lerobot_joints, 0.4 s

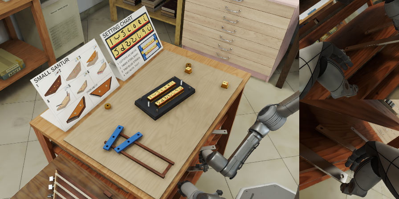R joints 32 -3 -84 58 6 -92 136, 479 41 493, -1 -1 -100, 62 -78 0, 42, tips 14 22 134, 26 80 135, 7 80 135, -11 43 71. L joints -7 32 -39 90 -11 -19 46, 471 245 507, 18 -13 -97, -94 26 -21, 47, tips 13 -19 134, 25 -82 135, 7 -82 135, -11 -43 71. Torso joints 666. Base. Camera 222 919 1843, 41 -59 -70, -82 -57 0
{"right_j1.pos": 31.9, "right_j2.pos": -3.4, "right_j3.pos": -84.3, "right_j4.pos": 58.4, "right_j5.pos": 6.3, "right_j6.pos": -92.3, "right_j7.pos": 135.8, "right_grip.pos": 40, "right_thumb_x.pos": 13.8, "right_thumb_y.pos": 21.7, "right_thumb_z.pos": 134.2, "right_index_x.pos": 25.7, "right_index_y.pos": 79.9, "right_index_z.pos": 135.3, "right_middle_x.pos": 7.3, "right_middle_y.pos": 79.5, "right_middle_z.pos": 135.2, "right_ring_x.pos": -10.7, "right_ring_y.pos": 43.1, "right_ring_z.pos": 71.2, "left_j1.pos": -6.9, "left_j2.pos": 31.9, "left_j3.pos": -38.7, "left_j4.pos": 89.5, "left_j5.pos": -10.7, "left_j6.pos": -18.9, "left_j7.pos": 45.7, "left_grip.pos": 45, "left_thumb_x.pos": 13.4, "left_thumb_y.pos": -19.3, "left_thumb_z.pos": 134.1, "left_index_x.pos": 25.5, "left_index_y.pos": -82.2, "left_index_z.pos": 135.5, "left_middle_x.pos": 6.7, "left_middle_y.pos": -82.4, "left_middle_z.pos": 135.2, "left_ring_x.pos": -10.6, "left_ring_y.pos": -43.2, "left_ring_z.pos": 71.4, "t1.pos": 666.2, "forward.pos": 0.0, "left.pos": 0.0, "turn_left.pos": 0.0}

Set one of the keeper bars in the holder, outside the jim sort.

{"right_j1.pos": 33.0, "right_j2.pos": -3.9, "right_j3.pos": -85.5, "right_j4.pos": 57.5, "right_j5.pos": 7.8, "right_j6.pos": -92.1, "right_j7.pos": 136.9, "right_grip.pos": 40, "right_thumb_x.pos": 13.9, "right_thumb_y.pos": 21.5, "right_thumb_z.pos": 134.3, "right_index_x.pos": 25.6, "right_index_y.pos": 79.2, "right_index_z.pos": 135.2, "right_middle_x.pos": 7.2, "right_middle_y.pos": 78.8, "right_middle_z.pos": 135.2, "right_ring_x.pos": -10.8, "right_ring_y.pos": 43.3, "right_ring_z.pos": 70.9, "left_j1.pos": -6.9, "left_j2.pos": 32.0, "left_j3.pos": -38.7, "left_j4.pos": 89.6, "left_j5.pos": -10.7, "left_j6.pos": -19.0, "left_j7.pos": 45.7, "left_grip.pos": 45, "left_thumb_x.pos": 13.2, "left_thumb_y.pos": -18.8, "left_thumb_z.pos": 134.5, "left_index_x.pos": 25.4, "left_index_y.pos": -82.2, "left_index_z.pos": 135.5, "left_middle_x.pos": 6.6, "left_middle_y.pos": -82.6, "left_middle_z.pos": 135.2, "left_ring_x.pos": -10.6, "left_ring_y.pos": -43.2, "left_ring_z.pos": 72.0, "t1.pos": 665.8, "forward.pos": -0.1, "left.pos": -0.1, "turn_left.pos": 0.0}
